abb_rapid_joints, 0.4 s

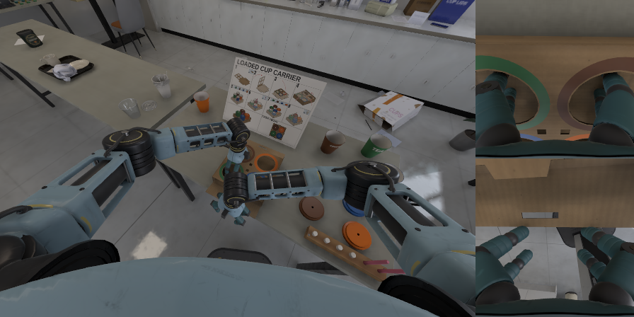R joints 60 13 -101 105 -123 75 32, 288 56 15, -1 12 -99, -42 -90 -10, 63, tips 18 -39 124, 19 40 124, -19 40 124, -19 -40 123. L joints 66 15 -92 69 -109 75 35, 494 46 13, 0 0 -100, 92 -39 0, 112, tips 19 67 131, 19 -66 131, -19 -66 131, -19 67 131. Torso joints 737. Base. Head 6 56. Camera 118 8 632, 56 5 -83, 10 -100 0
T_ROB_R: MoveAbsJ [60.3,13.0,-100.8,104.7,-122.8,75.0,31.7], vmax, fine, tool0;
T_ROB_R: g_MoveTo 63.3;
T_ROB_R: Set_thumb [18.0,-39.3,123.8];
T_ROB_R: Set_index [18.6,40.2,123.9];
T_ROB_R: Set_middle [-18.6,40.0,123.5];
T_ROB_R: Set_ring [-18.6,-39.6,123.4];
T_ROB_L: MoveAbsJ [66.2,14.5,-91.9,69.3,-109.0,74.9,34.9], vmax, fine, tool0;
T_ROB_L: g_MoveTo 111.7;
T_ROB_L: Set_thumb [18.7,67.3,130.6];
T_ROB_L: Set_index [18.6,-65.7,131.1];
T_ROB_L: Set_middle [-18.6,-65.8,131.0];
T_ROB_L: Set_ring [-18.6,67.3,130.6];
Set_torso [737.4];
Set_base [0.0,0.0,0.0];
Set_head [5.7,56.2];

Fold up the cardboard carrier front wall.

T_ROB_R: MoveAbsJ [62.7,15.8,-102.7,111.3,-128.5,74.0,30.0], vmax, fine, tool0;
T_ROB_R: g_MoveTo 64.1;
T_ROB_R: Set_thumb [18.9,-39.7,123.6];
T_ROB_R: Set_index [18.6,40.1,124.0];
T_ROB_R: Set_middle [-18.6,40.2,123.6];
T_ROB_R: Set_ring [-18.6,-39.6,123.3];
T_ROB_L: MoveAbsJ [65.3,14.1,-92.4,68.2,-109.5,73.7,34.6], vmax, fine, tool0;
T_ROB_L: g_MoveTo 102.0;
T_ROB_L: Set_thumb [18.6,62.0,132.6];
T_ROB_L: Set_index [18.6,-63.4,131.8];
T_ROB_L: Set_middle [-18.6,-62.0,132.5];
T_ROB_L: Set_ring [-18.6,61.9,132.7];
Set_torso [736.5];
Set_base [0.1,-0.1,0.0];
